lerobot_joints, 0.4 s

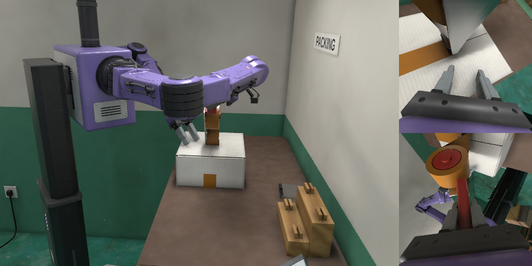R joints 85 93 99 118 115 99 17, 363 -258 336, -19 79 -58, -49 -59 -64, 26. L joints 95 20 63 117 44 35 35, 380 -112 148, 18 -62 -76, -96 -28 0, 50. Torso joints 821. Base. Camera -286 -1157 601, 53 78 -32, 83 -56 1
{"right_j1.pos": 84.8, "right_j2.pos": 92.5, "right_j3.pos": 98.7, "right_j4.pos": 117.5, "right_j5.pos": 115.0, "right_j6.pos": 98.8, "right_j7.pos": 16.8, "right_grip.pos": 28, "left_j1.pos": 95.4, "left_j2.pos": 20.4, "left_j3.pos": 62.9, "left_j4.pos": 117.0, "left_j5.pos": 43.6, "left_j6.pos": 35.4, "left_j7.pos": 35.3, "left_grip.pos": 53, "t1.pos": 820.7, "forward.pos": 0.0, "left.pos": 0.0, "turn_left.pos": 0.0}

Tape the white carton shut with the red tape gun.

{"right_j1.pos": 83.6, "right_j2.pos": 107.0, "right_j3.pos": 94.5, "right_j4.pos": 119.0, "right_j5.pos": 114.3, "right_j6.pos": 106.8, "right_j7.pos": -2.2, "right_grip.pos": 17, "left_j1.pos": 95.5, "left_j2.pos": 20.1, "left_j3.pos": 62.5, "left_j4.pos": 116.8, "left_j5.pos": 44.2, "left_j6.pos": 35.5, "left_j7.pos": 34.9, "left_grip.pos": 53, "t1.pos": 820.4, "forward.pos": 0.0, "left.pos": 0.0, "turn_left.pos": 0.0}
